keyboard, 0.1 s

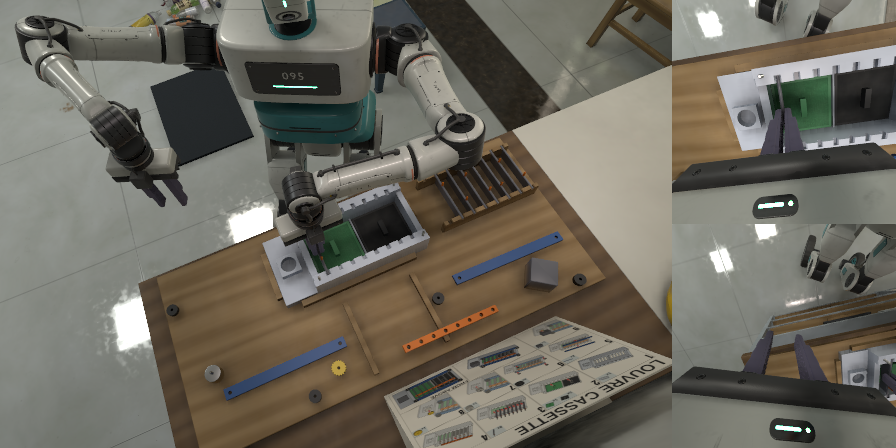R -437 855 499, 0 100 0, 100 0 3, 40. L -110 933 403, 0 100 1, 92 0 39, 4. Base. Camera 1006, -6 89 44, 100 7 0

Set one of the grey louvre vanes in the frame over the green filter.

L> z11
